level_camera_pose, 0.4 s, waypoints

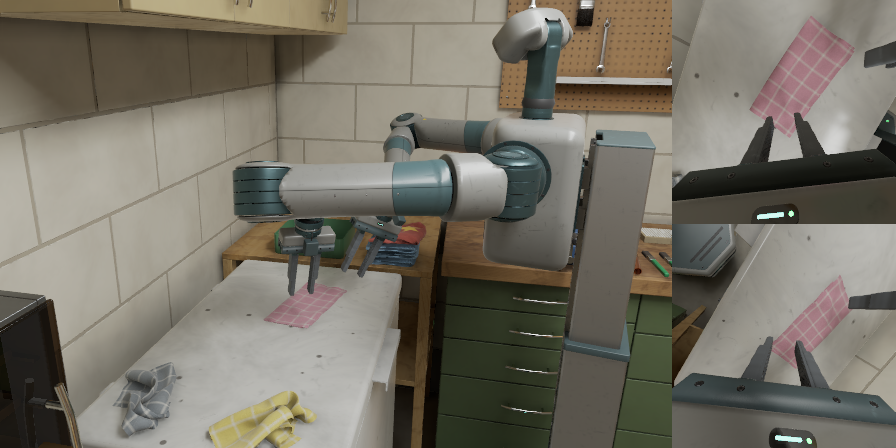R 51 579 1410, -42 91 -3, -88 -41 -25, 41. L -84 577 1277, -12 98 17, 94 6 33, 39. Base. Camera 665, 0 30 95, 100 -1 0
R513645602458591497412459475041 L479644569488598517594506533039 B500500500

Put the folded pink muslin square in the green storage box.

R511643596462592504422470446047 L475645579492599510580500560042
